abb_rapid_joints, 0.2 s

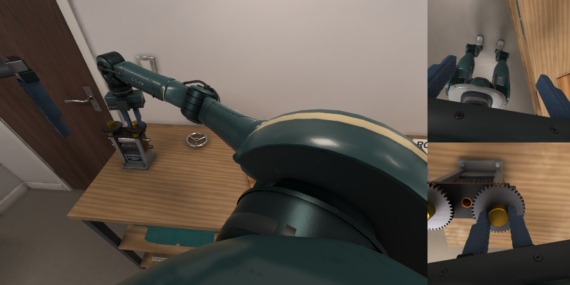R joints 79 27 -55 47 -119 103 57, 621 -310 221, 1 -1 -100, -70 -71 0, 25. L joints 129 9 -90 89 -52 97 -98, 350 -31 445, 0 0 -100, 0 -100 0, 110. Torso joints 498. Base. Head -54 41. Camera 78 -67 574, 44 -61 -66, -81 -58 0
T_ROB_R: MoveAbsJ [78.5,27.4,-55.3,46.8,-118.6,103.0,57.2], vmax, fine, tool0;
T_ROB_R: g_MoveTo 25.3;
T_ROB_L: MoveAbsJ [128.6,9.3,-90.0,88.6,-52.0,96.6,-98.4], vmax, fine, tool0;
T_ROB_L: g_MoveTo 110.0;
Set_torso [498.0];
Set_base [0.0,0.0,0.0];
Set_head [-54.3,41.3];

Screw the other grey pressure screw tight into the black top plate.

T_ROB_R: MoveAbsJ [77.0,26.8,-50.9,46.7,-122.6,103.5,83.8], vmax, fine, tool0;
T_ROB_R: g_MoveTo 10.4;
T_ROB_L: MoveAbsJ [128.5,9.1,-90.0,88.3,-52.0,96.7,-98.5], vmax, fine, tool0;
Set_base [-0.1,-0.1,0.0];
